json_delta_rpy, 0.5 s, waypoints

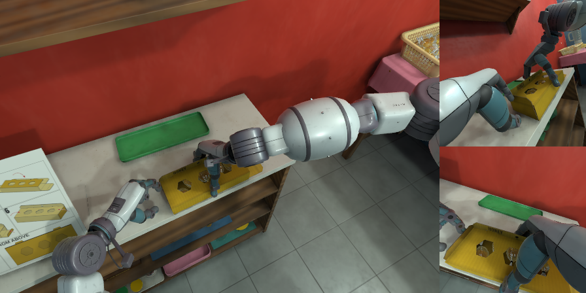R 796 55 39, -5 34 -94, 99 -12 -10, 99, tips 17 -15 150, 28 103 155, 5 106 156. L 790 220 55, 19 -52 -84, -67 55 -49, 24, tips 21 -26 153, 22 -87 154, 9 -54 93. Base. Camera 397 222 782, 51 -29 -81, -51 -86 -1

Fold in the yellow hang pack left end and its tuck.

{"right": {"position": {"x": -0.2, "y": 5.5, "z": -0.7}, "rotation": {"roll": 0.2, "pitch": -0.4, "yaw": 0.0}, "grip": 0.71, "thumb": {"thumb_x": 4.0, "thumb_y": 22.0, "thumb_z": 4.0}, "index": {"index_x": 1.0, "index_y": -17.9, "index_z": -1.3}, "middle": {"middle_x": 1.1, "middle_y": -9.7, "middle_z": -1.5}}, "left": {"position": {"x": -2.0, "y": 0.5, "z": -7.7}, "rotation": {"roll": -0.2, "pitch": 0.0, "yaw": 1.1}, "grip": 0.26, "thumb": {"thumb_x": -0.5, "thumb_y": 0.3, "thumb_z": 0.4}, "index": {"index_x": -2.1, "index_y": -13.5, "index_z": 1.8}, "middle": {"middle_x": 0.2, "middle_y": -0.1, "middle_z": 0.4}}, "base": {"forward": 0.1, "left": 0.0, "turn_left": 0.0}}
